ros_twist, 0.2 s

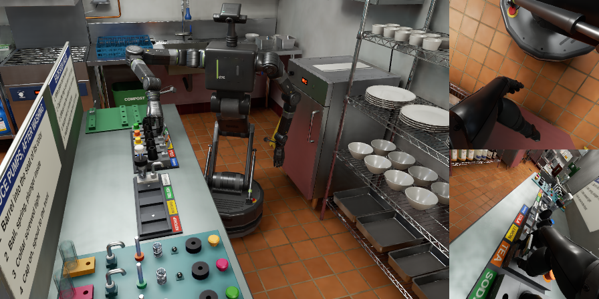R 501 -282 960, 4 -2 -100, 91 41 2, 14, tips 14 32 124, 23 61 125, 6 62 125, -10 43 56, -22 42 51. L -223 321 428, -73 0 -68, -68 0 73, 96, tips 15 12 123, 21 -106 124, 4 -106 125, -13 -107 122, -28 -104 102. Base. Camera 1915 258 1705, -86 -13 -50, -16 99 2

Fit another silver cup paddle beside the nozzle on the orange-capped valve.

right_twist: {linear: {x: -0.004, y: -0.004, z: -0.041}, angular: {x: 0.00, y: 0.00, z: 0.00}}
right_gripper: {position: 0.000}
right_thumb: {thumb_x: -0.001, thumb_y: 0.010, thumb_z: -0.010}
right_index: {index_x: 0.000, index_y: -0.005, index_z: -0.005}
right_middle: {middle_x: 0.000, middle_y: -0.005, middle_z: -0.005}
right_ring: {ring_x: 0.000, ring_y: 0.000, ring_z: 0.000}
right_little: {little_x: 0.000, little_y: 0.000, little_z: 0.000}
left_twist: {linear: {x: -0.001, y: 0.001, z: -0.002}, angular: {x: 0.00, y: 0.00, z: 0.00}}
left_gripper: {position: 0.096}
left_thumb: {thumb_x: 0.000, thumb_y: 0.000, thumb_z: 0.000}
left_index: {index_x: 0.000, index_y: 0.000, index_z: 0.000}
left_middle: {middle_x: 0.000, middle_y: 0.000, middle_z: 0.000}
left_ring: {ring_x: 0.000, ring_y: 0.000, ring_z: 0.000}
left_little: {little_x: 0.000, little_y: 0.000, little_z: 0.000}
cmd_vel: {linear: {x: 0.000, y: 0.000}, angular: {z: 0.00}}
